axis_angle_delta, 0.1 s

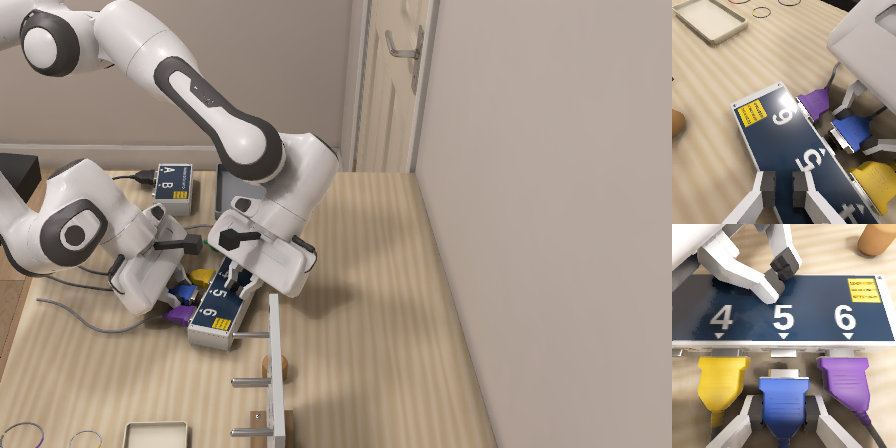R 595 -16 24, 63 -10 -77, -15 -99 0, 30. L 699 -25 53, -44 -56 -70, -78 62 0, 14. Camera 865 -1100 992, -1 81 -59, 100 6 7

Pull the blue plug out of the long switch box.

right position: -0.3 0.1 0.0; rotation: -0.09 0.99 0.09 0.1; gripper: 0.0
left position: 0.0 0.1 -1.0; rotation: 0.96 0.10 0.26 0.4; gripper: 1.4
